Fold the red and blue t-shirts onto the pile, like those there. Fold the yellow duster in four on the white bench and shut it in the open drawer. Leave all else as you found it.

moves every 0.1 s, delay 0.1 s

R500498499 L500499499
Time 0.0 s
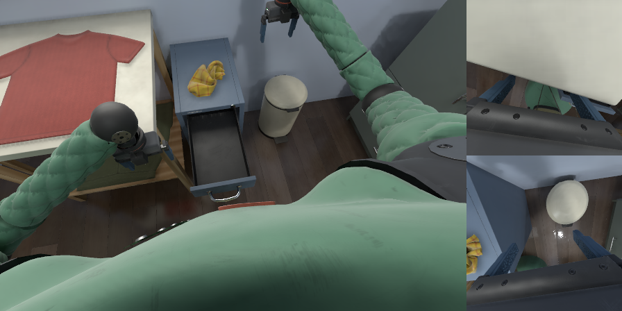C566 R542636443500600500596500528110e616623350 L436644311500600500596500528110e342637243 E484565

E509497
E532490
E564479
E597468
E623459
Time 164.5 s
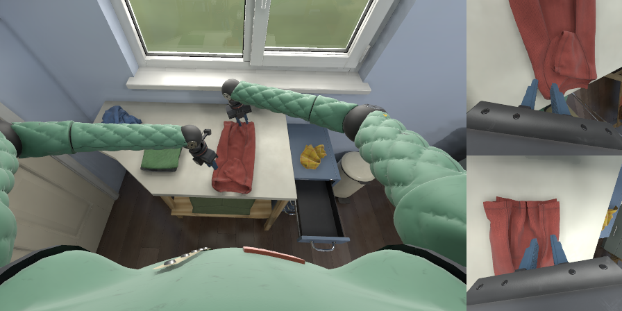C558 R513693418523597499595478523025e604612346 L477695359528596497577476441026e350598323 E500557

R502498472498484505500 L502497494503513505500
R502498470498483504500 L501498493503512504500
R504497467498482504503 L501497493503512503503
R504497465498482504500 L501497493502513503500e509494511
R504498463498483504500 L502498493502513504500e510493513
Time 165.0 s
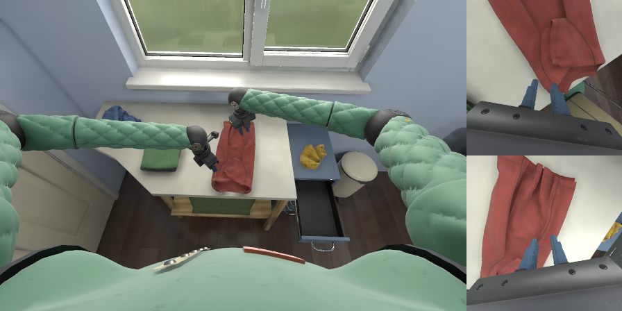C558 R514692404514599501586487550025e614612341 L477694356520598497564485424026e352596326 E500557

R504499462498483504500 L502498493503513504500
R504499461498482504500e517498491 L501498492503513503500
R503499460499483503500 L501498492502512503500
R502498461499483503500 L501499492502512504500
R502499459498482504500 L502499492503512504500
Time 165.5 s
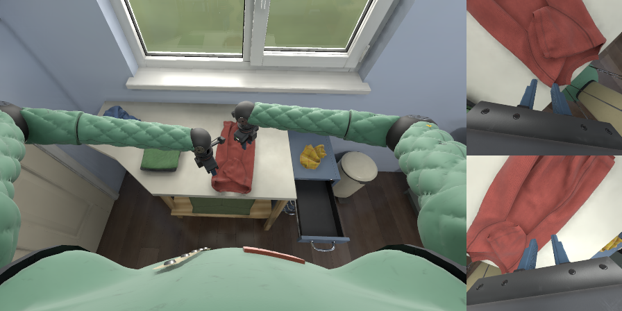C558 R515692381506600503562494578028e628611334 L477694352513599498542493409029e356593332 E500557

R502499460498483504503 L502498492503512503503
R501499461498483503500 L501499491502513503500
R499500461498483502505e508498495 L501500491502513504503
R498506461499483501500e505499497 L501503492501513504500
R498510463500483501500 L501507491500513503500
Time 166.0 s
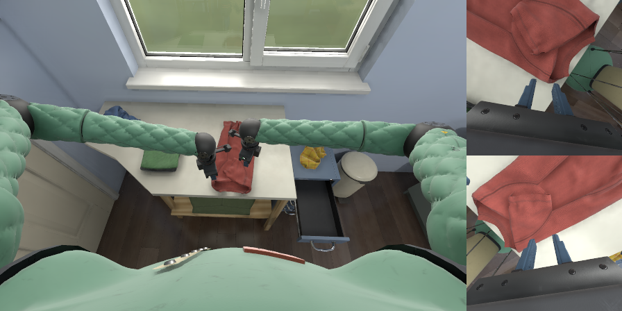C558 R515692362500600501536499593033e634610329 L477694349506600500521499402032e358592335 E500557

R498513465500484500500 L501509491501512503500
R497514467500485500503 L501509491501511503503
R497512473499488500500 L501508493500508503500
R498508481500492500500 L501506495500506502500e509499507
R500505489500495500500 L500503497
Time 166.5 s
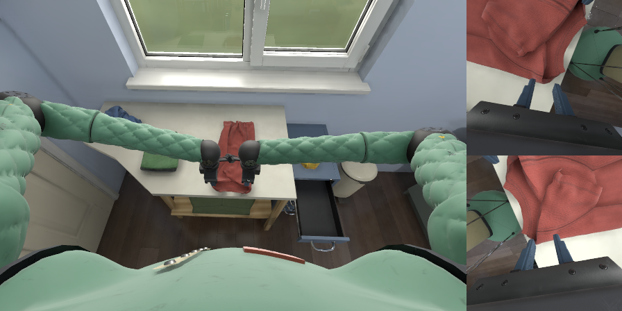C558 R514699344500600500508500600036e635613327 L478699345501600500500500400035e363592339 E500557

R500501496
hold
hold
L500499498
hold
R500499499
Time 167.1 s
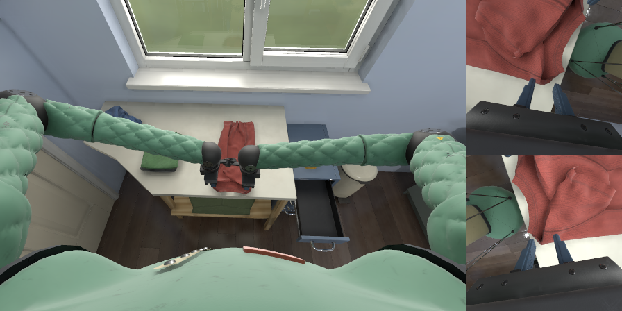C558 R514701341500600500504500600036e635614327 L478700344500600500497500400035e364592339 E500557

L499499499
R499499499
hold
hold
hold
R501508498502503500504 L500508499503500500504
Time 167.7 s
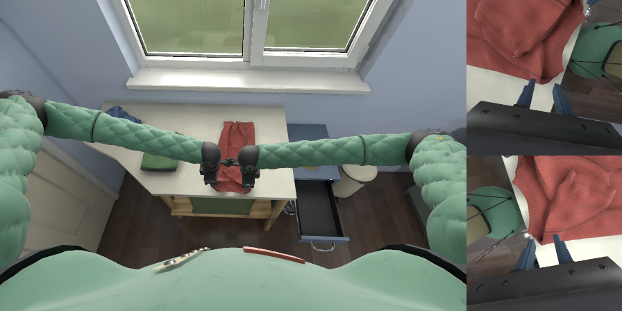C558 R513701341500600500504500600036e634614327 L478701344500600500497500400035e364592339 E500557

R502517496505506500508 L499517499505499500508
R502521494506507500500 L499521499506498500500
R501518495505506500500 L499518500506498499500
R500511496503504500500 L500511499
R500502499 L500502500
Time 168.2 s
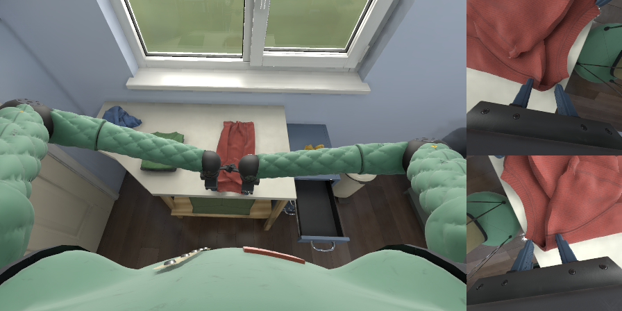C558 R514709340500600508513493599044e634620322 L477709344500600508499508400043e365598337 E500557

L500500499
hold
hold
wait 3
L500498500
hold
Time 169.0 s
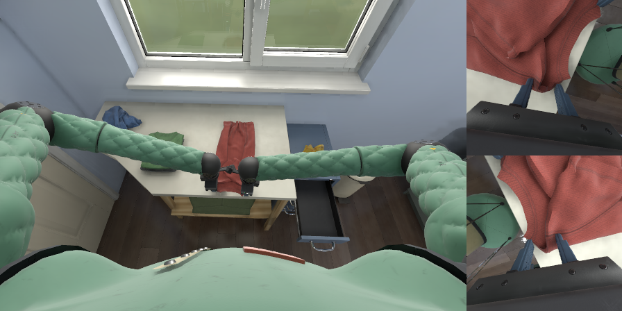C558 R514710340500600509514492599044e634621322 L477710345501600509499509400043e365599337 E500557

L500499500
hold
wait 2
R500500499
L500500499
R500501499
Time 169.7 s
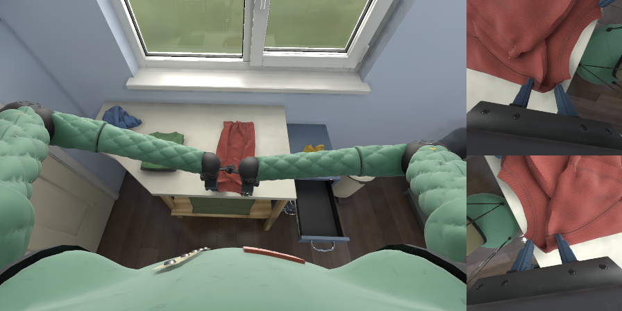C558 R514710340500600509514492599044e634621322 L477710345501600509499509400043e365599337 E500557

R500501499 L500500499
R500501499
R500500500500500500490 L500500499500500500491
R501500501500500500490 L500500500
R501500502500500500490 L500500501500500501490
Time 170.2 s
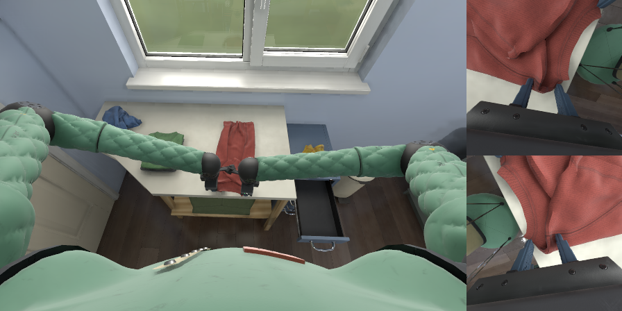C558 R514711340500600508514492599044e634621322 L477711345501600509499509400043e365599337 E500557

R501501502500500499490 L500499502500500501490
R500501502500500499490 L501499502500500500490
R500500502501500500490 L501500502
R501500502501500500490 L500500502501500500490
R501501502500500500500 L500499503
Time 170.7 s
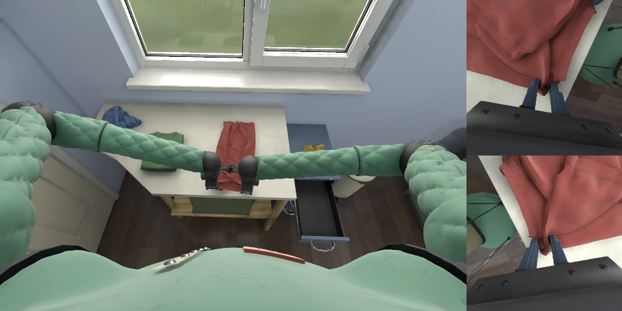C558 R514712341501600509514491599025e633621322 L478711346500600508499508400024e365599337 E500557

R501501503500500500490 L500500503500500500493
R501501504500500500490 L500500504500500500493
R501501504500500500492 L500500504
R501501503500500500493
L500500501
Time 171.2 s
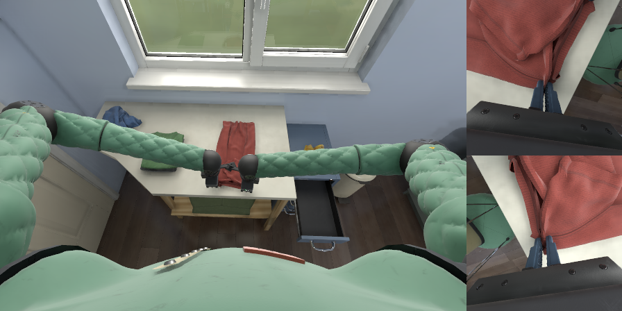C558 R514711344500600509514491599009e633620323 L478711349500600509499509400005e366599338 E500557

hold
R501501499
hold
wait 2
R501494500498499500500 L499493501498502500500
R501486502496499500500 L500486503495505500500
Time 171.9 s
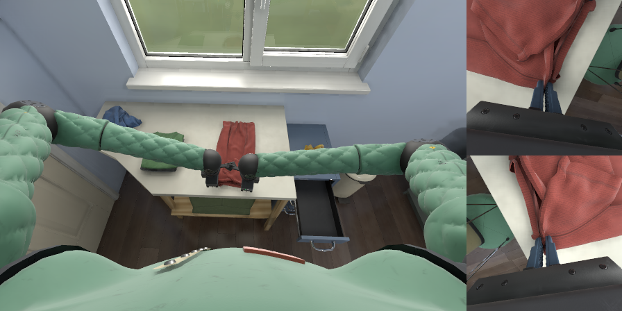C558 R514711344500600508514492599007e634620323 L478711349500600509499509400005e366599338 E500557

R501479507495498500500 L501480506494506501500
R501475511494497499500 L501476510494506501500
R502475515496499499490 L502475515496504500500
R502477519498500500500 L502477519
R502480521 L502480521499500500500
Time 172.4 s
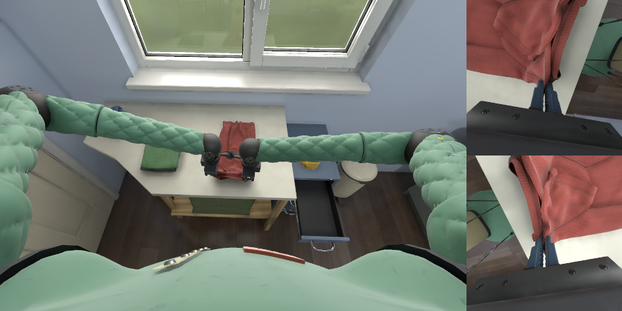C558 R515700350501600500511500599005e634614327 L478700355500600500490500401005e366590341 E500557

R502481523498500500500 L502482522498500501500e508486511
R503485524496500500500 L503485523496500501500
R503486526496500501500e495488511 L503487525496500500500
R503487526496500501500e494488511 L502488526496500500500
R503489526496500500500 L502489525496500501500
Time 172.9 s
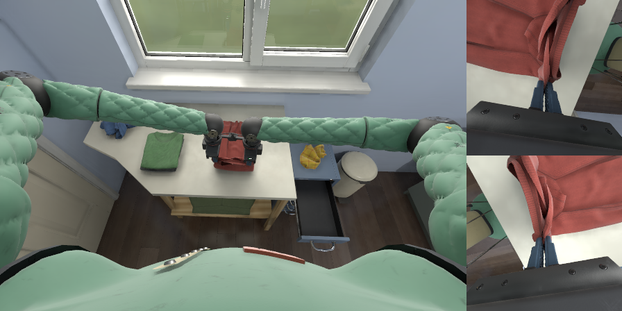C558 R517691364499600494511506599005e634607331 L479692368500600494490494401005e368583345 E500557

R503491526496500500500 L503491525497500501500
R503492526497500500500 L503492526497500500500
R504493527497500500500 L502493526496500500500
R503494527497500501500 L502494526497500501500
R503495527496500501500 L503495527497500501500e520500511
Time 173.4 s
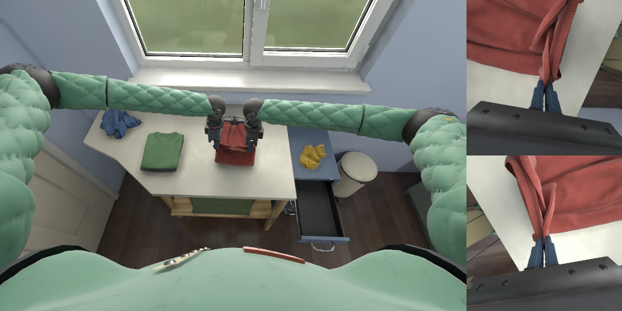C558 R518688379499599487511513598005e631603335 L481688383499599486490486401005e373581349 E500557

R503496527496500500500 L503496527497500500500e519501510
R503497527497500500500 L503498526497500500500e520504509
R503498527497500500500 L502499526496500501500e522506509
R503500527497500500500 L502499527497500501500e524507509
R503502527497500500500 L503501526497500500500e524509508
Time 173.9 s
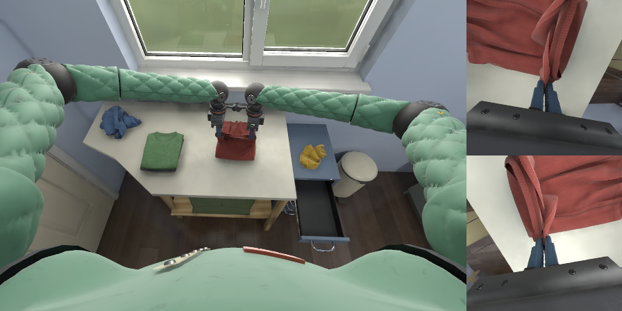C558 R520687394498598479511521597005e626602339 L483687398498598479490479403005e382580353 E500557

R503502528496500501500 L503503526496500500500e528510509
R503503526496500501500 L503504526496500500500
R503505526496500500500 L502505527497500501500
R503508526496500500500 L502507525497500501500
R503510525496500500500e469504513 L502509524496500501500
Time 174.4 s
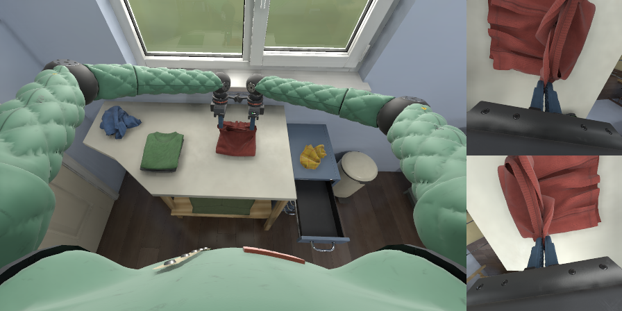C558 R522690410497596471511529595005e617602344 L484690413497596472491472405005e393584356 E500557

R502512523496500500500e467504513 L502511523496500500500
R502514522496500500500 L502514521495500500500
R503516519496500500500 L501516519496500501500
R502517514497500500500 L501517513498501501500
R501518510 L501517509e538517501
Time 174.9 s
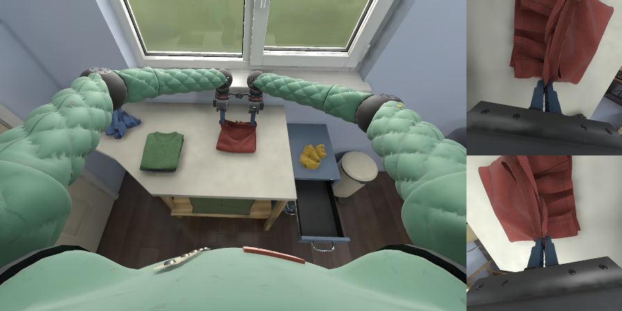C558 R523698422496593463510537592005e604604349 L485698426496593463491463408005e409591359 E500557

R501516505 L500514505e532515501
R500513502 L500512502e527515499
R500507500 L499507500e522513499
Le519508500
hold
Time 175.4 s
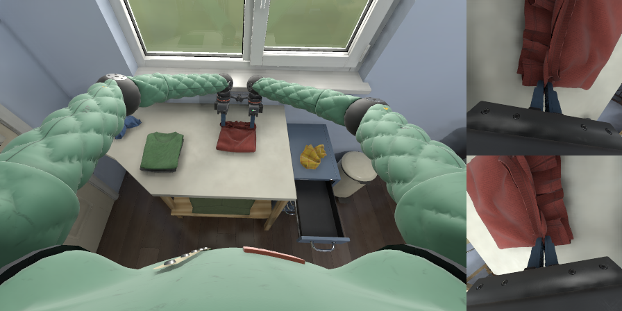C558 R524706425496593463510537592005e597608349 L486706428496593463490463408005e417596359 E500557

L499498498500500500500
R500498499500499500507 L499498498500500500497
R500498499501499500500 L499499499
R500498499501500499515 L500499500501500499503
R500499500502500499503 L500499499502499499500
R499498501503499499490 L499499499503499499508
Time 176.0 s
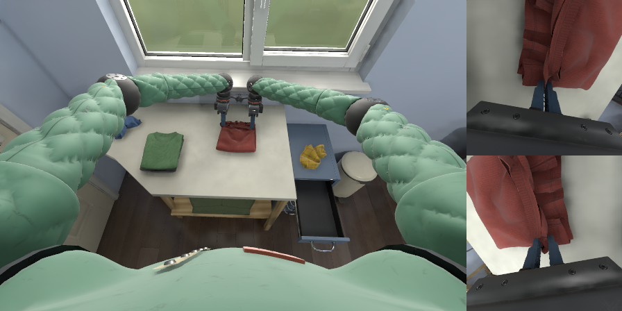C558 R524706425497593464510537593020e597608349 L486706428497593463490463408004e417596358 E500557

R499498501503499499490 L499499501503500499500
R499499501504500499500 L499499502504500499500
R500499502505500499504 L500499502505500499500
R500499503506500499500 L500499503506500499500
R499499506508500499500 L501500505508500499500
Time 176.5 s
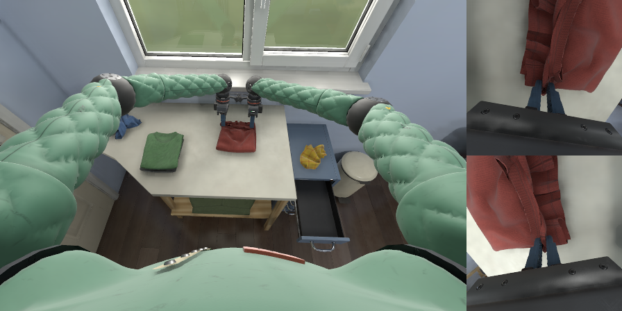C558 R524706426499595470510530595010e599607349 L486706429499595470490470405012e413595358 E500557

R500500509509500499500 L502500508510500500500
R499499514512500500500 L503500513512500500500
R498500519515500500500 L503500517514500499500
R499500525517500500500e492499504 L502500521517500499500e507499502
R499499526517500499500 L502499521517500500500
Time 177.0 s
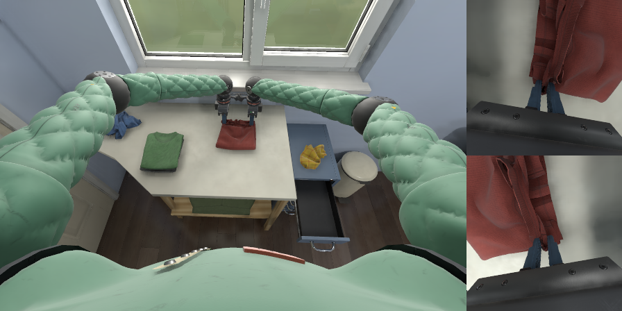C558 R523707435500600493510507599015e602605349 L487707437500600492490492401012e409592358 E500557

R500497519514500499500 L502496515514500500500
R500495506510500500500 L501494505510500499500
R500489501507500500500 L500489500507500499500
R499483499505500500500 L500484498504500500500
R499480499503500500500 L499480499503500500500
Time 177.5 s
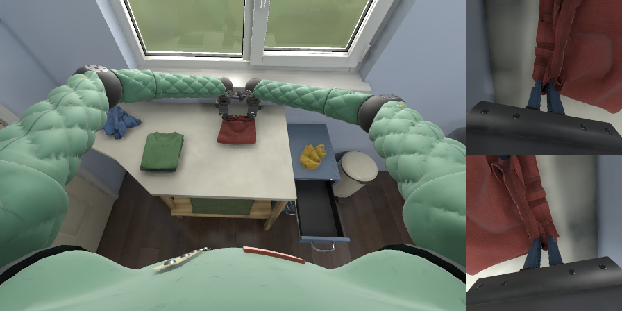C558 R523705441500599513510487599014e605604348 L488705442501599512490512401012e406589359 E500557

R500479499502500500500 L500479499503500500500
R500481499502500500500 L500481499502500500500e504495503
R499485498 L500485499501500500500e505496502
R500492499 L499491500
R500496499
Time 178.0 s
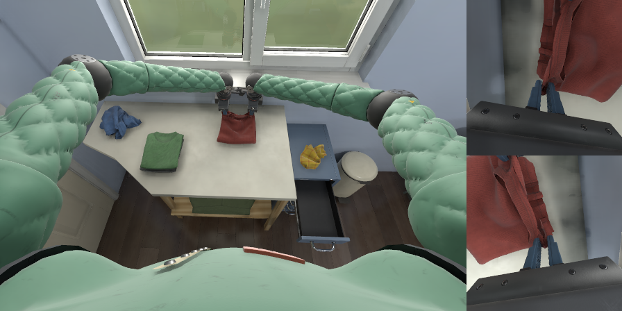C558 R523696442500599517510483598014e610600348 L488696443500599517490517402012e402582360 E500557

hold
L500498498
R500499499 L500499498501500500504
R500505500 L499504500
R499512501501500500505 L499511501500500500507
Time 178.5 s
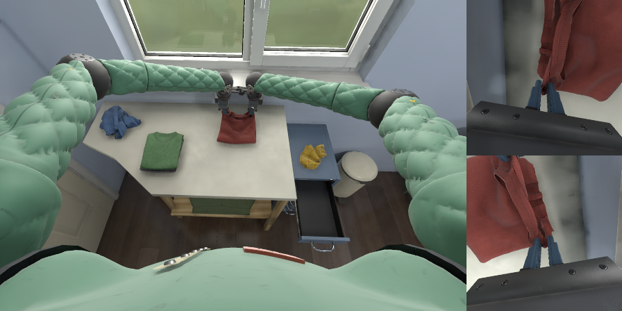C558 R523695442500599517510483598014e610600348 L488696443500598517490517402016e401582359 E500557

R499517502e481510504 L500516502
R500518504501500499509 L500517504501501500507
R499510504 L500511504
R500504502501500500507 L499503502502500500507
R500499502502500500500 L500498502
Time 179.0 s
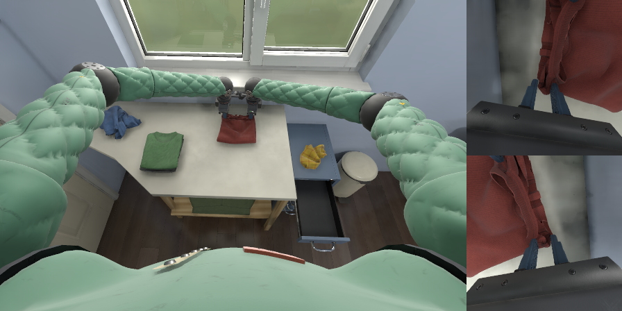C558 R523704444501598518510482598033e606603348 L488704445500598518489518402033e405587359 E500557

R500499502502500500507 L500498502502500500507
R500498503502500500500 L500499503503500500500
R500498505503500500500 L499499505504500500500
R500498508507500500500 L500498507506500499500
R500498508509500500500 L500497508509500499500e508503501
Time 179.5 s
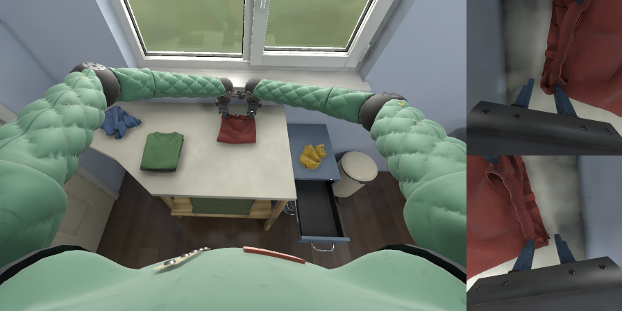C558 R523704447501597523510477597040e606603349 L488704448501597524490523403040e405588359 E500557

R500496506508500500500 L499496506509500500500
R499493503507500499500 L500494503507500500500
R500489500 L499490500
R500484498 L499484497
R499479496 L500479496
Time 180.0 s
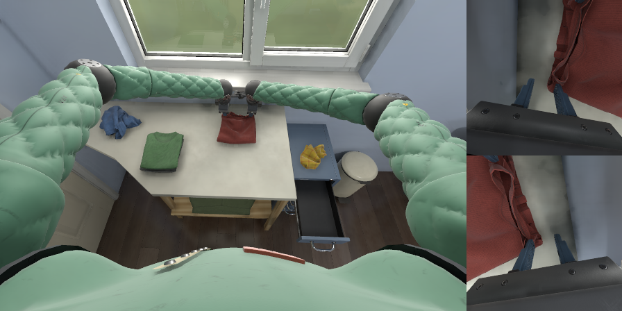C558 R524700449502594534510466593040e609602348 L488700450501594534490534407040e403584359 E500557

R499478494 L500477495
R499481494 L499480494
R499485495e497495504 L499485494e504496501
R499490496 L500491496
hold
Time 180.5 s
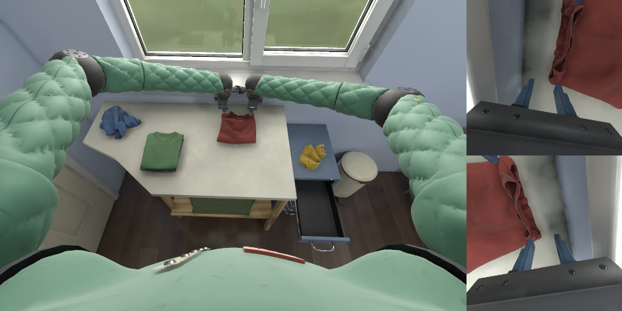C558 R523691447502594534510466593040e613598348 L488691448501594535490535407040e399579360 E500557

hold
hold
hold
hold
L499497498
R499498498
